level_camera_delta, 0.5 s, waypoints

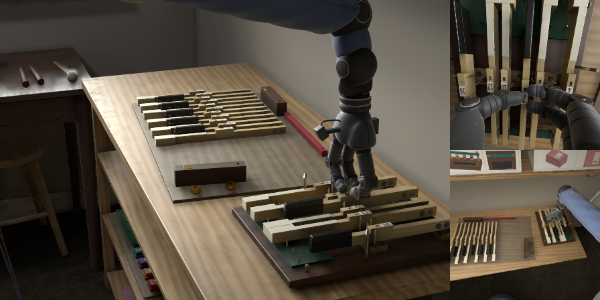R 250 642 1363, 2 100 -3, -32 4 95, 5, tips 0 -15 159, 15 13 160, -15 13 160. Base. Camera 714, 0 37 93, 100 1 0

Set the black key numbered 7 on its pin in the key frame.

R500504500500500500505t500497500i500503500m500503500 B500500500
